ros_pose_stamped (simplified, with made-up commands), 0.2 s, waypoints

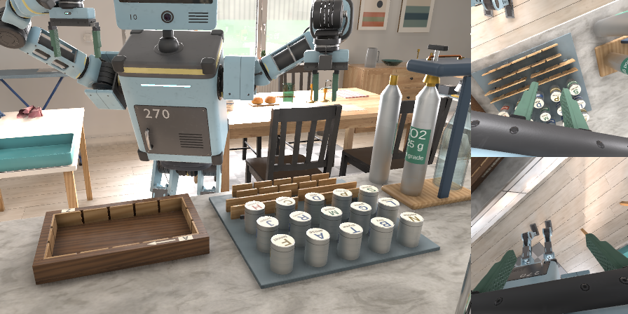R 345 -198 389, 0 0 -100, 0 -100 0, 110. L 369 505 293, -1 6 -100, 16 98 6, 36. Base. Camera 1427 378 505, -93 -10 -35, -11 99 1
right_pose: {position: {x: 0.3448, y: -0.1982, z: 0.3893}, orientation: {x: 1.000, y: 0.001, z: 0.000, w: 0.000}}
right_gripper: {position: 0.1100}
left_pose: {position: {x: 0.3687, y: 0.5048, z: 0.2934}, orientation: {x: -0.083, y: -0.996, z: -0.028, w: 0.007}}
left_gripper: {position: 0.0361}
base: {forward: 0.0000, left: 0.0000, turn_left: 0.000}

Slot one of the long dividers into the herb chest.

right_pose: {position: {x: 0.3446, y: -0.1979, z: 0.3901}, orientation: {x: 1.000, y: 0.001, z: 0.000, w: 0.000}}
left_pose: {position: {x: 0.3490, y: 0.5166, z: 0.2717}, orientation: {x: -0.135, y: -0.990, z: -0.037, w: 0.012}}
